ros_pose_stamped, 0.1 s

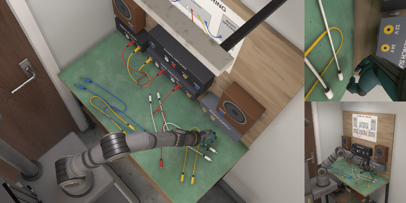R 580 -273 47, 12 -67 -73, 98 18 0, 9, tips 15 24 90, 14 55 91, 6 37 63. Base. Camera 91 -425 1593, 26 28 -92, 74 -68 0
pose: {position: {x: 0.5800, y: -0.2731, z: 0.0469}, orientation: {x: 0.595, y: 0.716, z: -0.234, w: 0.281}}
gripper: {position: 0.0094}
thumb: {thumb_x: 0.0145, thumb_y: 0.0239, thumb_z: 0.0902}
index: {index_x: 0.0145, index_y: 0.0553, index_z: 0.0914}
middle: {middle_x: 0.0056, middle_y: 0.0367, middle_z: 0.0627}
base: {forward: 0.0000, left: 0.0000, turn_left: 0.000}

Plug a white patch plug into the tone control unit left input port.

pose: {position: {x: 0.5793, y: -0.2738, z: 0.0366}, orientation: {x: 0.596, y: 0.715, z: -0.233, w: 0.281}}
gripper: {position: 0.0096}
thumb: {thumb_x: 0.0144, thumb_y: 0.0234, thumb_z: 0.0903}
index: {index_x: 0.0142, index_y: 0.0553, index_z: 0.0914}
middle: {middle_x: 0.0056, middle_y: 0.0367, middle_z: 0.0628}
base: {forward: 0.0001, left: -0.0003, turn_left: 0.000}
